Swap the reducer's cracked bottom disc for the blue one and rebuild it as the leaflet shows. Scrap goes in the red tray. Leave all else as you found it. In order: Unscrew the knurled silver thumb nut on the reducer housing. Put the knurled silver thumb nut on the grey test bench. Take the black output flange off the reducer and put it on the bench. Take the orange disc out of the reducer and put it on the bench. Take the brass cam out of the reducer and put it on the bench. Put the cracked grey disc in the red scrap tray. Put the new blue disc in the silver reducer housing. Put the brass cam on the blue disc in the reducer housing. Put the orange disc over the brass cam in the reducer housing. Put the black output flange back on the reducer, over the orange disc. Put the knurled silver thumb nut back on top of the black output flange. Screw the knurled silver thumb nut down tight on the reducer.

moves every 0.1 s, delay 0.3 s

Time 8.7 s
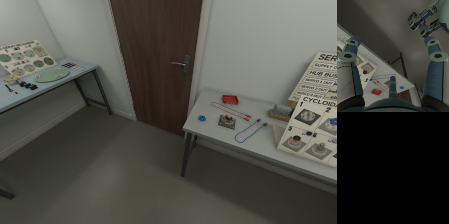C542 R644593278500600500401500512142t500418647i571541647m429541647e567513242

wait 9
R499500500500501500500t500501500i499500500m501500500
R495502502500506500500t500512500i490494500m510494500
R488504505500513500500
R477508510500524500500t500511499i491495499m509495499
R466512514500535500500t500507499i491495499m509495499
R458515517500543500500t500506500i490495500m510495500
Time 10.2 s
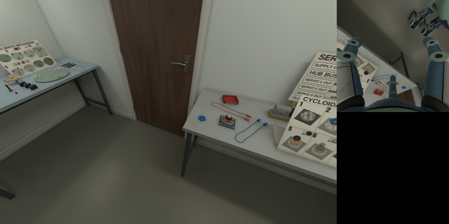C542 R642594279500600500402500519134t500425647i565537647m435537647e566513242

R454516518500548500500t500505500i490494500m510494500
R453517519500551501500t500506500i489494500m511494500
R453516520501551501500t500507500i490494500m510494500
R453516520501550501500t500508500i490494500m510494500
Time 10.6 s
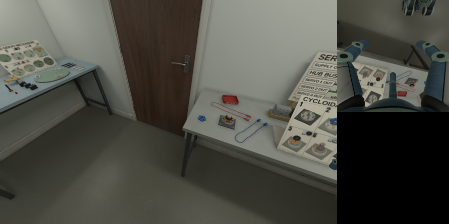C542 R625601286501600499433501574107t500436647i552530647m448530647e557511238

R453517519500550501500t500508500i490494496m510494496
R452517519500551501500t500509500i490494493m510494493
R453516519501550500500t500509500i489494488m511494488
R453516519501549500500t500510499i489494489m511494489
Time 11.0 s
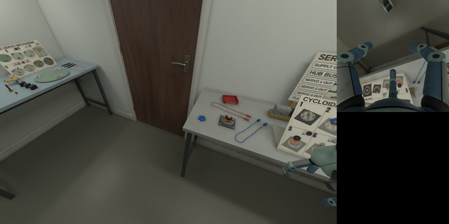C542 R606607294501600500494500600086t500444647i542524647m458524647e553510235

R452517520501551501500t500512493i490494493m510494493
R454517519501550501500t500512490i490494497m509494497
R453517520501550501500t500512488i495497499m505497499
R453517520501550501500t500511492i496498500m504498500
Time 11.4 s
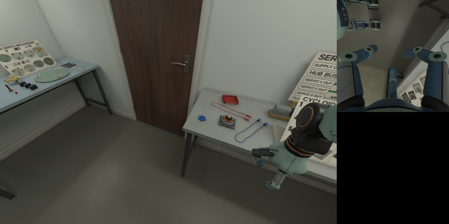C542 R583615303501600500571499570053t500457645i526515633m474515633e554510233

R454517519501550501500t500508496i498499500
R452517520501551501500t500506499m502499500
R452517520500551501500t500505500
R454516520501549501500t500496501i496498498m504498498
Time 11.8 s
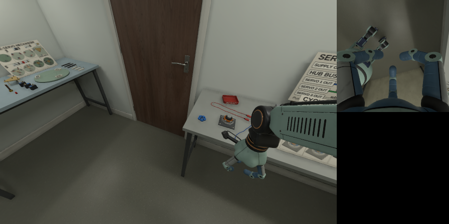C542 R562623311501600500600499502034t500472633i520512633m479512633e556511240

R455517519501548501500t500503500i500499500m500499500
R462515516501540501500i501500500
R472514512500529501500i502501501m499501501
R484514507500517501500m499501500
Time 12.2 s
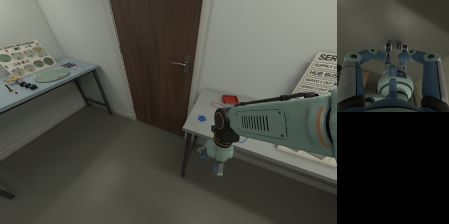C542 R542630319501600500574499433030t500473634i518510632m482511632e553515251

R493513504501508501500
R499508501501503500500
R500503500
hold
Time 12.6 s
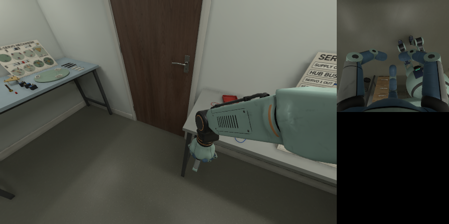C542 R534636323500600500552500414029t500478633i520511633m481511632e551518258

hold
hold
B506499497
B515498492
B526496486
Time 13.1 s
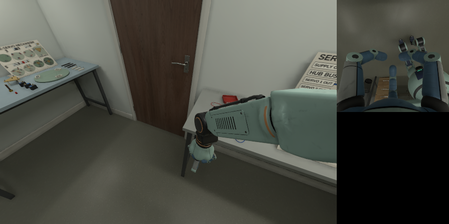C542 R534637323500600500551500414029t500478633i520511633m480511632e550518259

B536494481
B545492477
B552490473
B558489470
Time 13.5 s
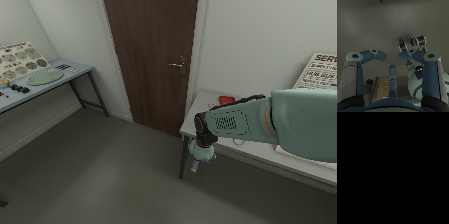C541 R532635325500600501551500414029t500478633i520511633m480511632e548516259

B562488467
B566488465
B565488466
B564488467
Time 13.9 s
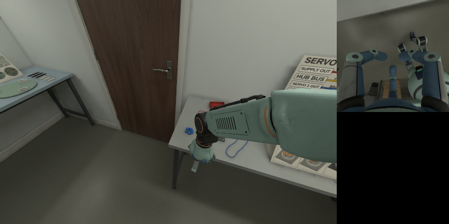C541 R530637326500600501550500413029t500478633i520511633m480511632e545518258

B561488468
B555490470
B550491473
B542493478
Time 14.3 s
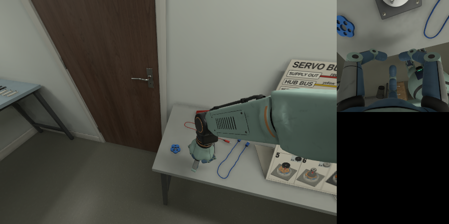C541 R534636327500600500549500413029t500478633i520511633m480511632e549517259

B533494483
B522496488
B511498494
hold
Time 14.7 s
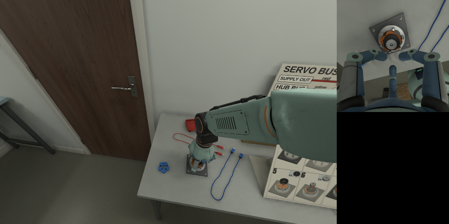C541 R534631325500600500549500413029t500478633i520511633m480511632e550512260

hold
hold
hold
hold
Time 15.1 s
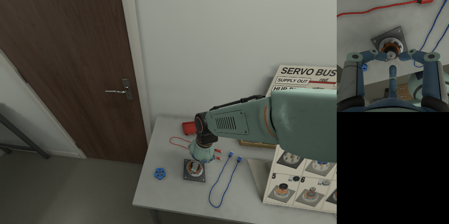C541 R531634321500600500551500414029t500478633i520511633m480511632e548515257

R500500502
R500499504
R499499505
R499499505
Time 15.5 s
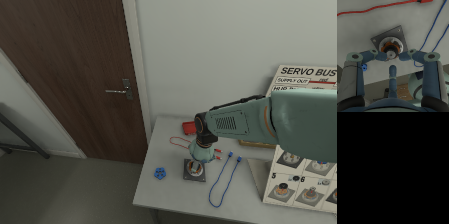C541 R537636324500600500550500414029t500478633i520511633m480511632e554517259

hold
hold
hold
hold
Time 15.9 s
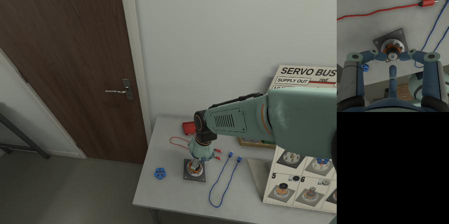C541 R531634323500600500551500414029t500478633i520511633m480511632e548516258

hold
R499505498
R498510496500499500500
R497514495
R497516495
R498514498
R500510499
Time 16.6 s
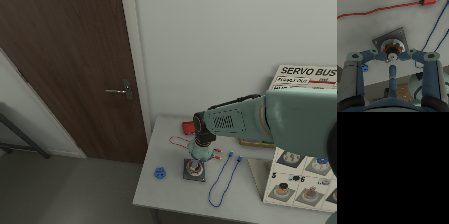C541 R536637325500600500551500414029t500478633i520511633m480511632e553518261

R500506499
R500502500
hold
hold
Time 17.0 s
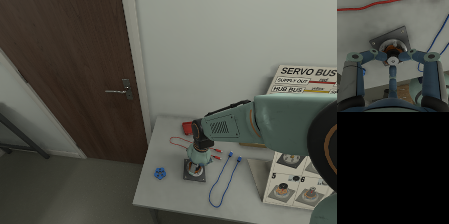C541 R530642321500600500552500414029t500478633i520511633m480511632e547518262

Rt500505500i496498500m504498500
hold
R500499500i496497500m504498500
Rt500499500i495497500m502499500
R500499500500497500500t500502498i496498498m504498498
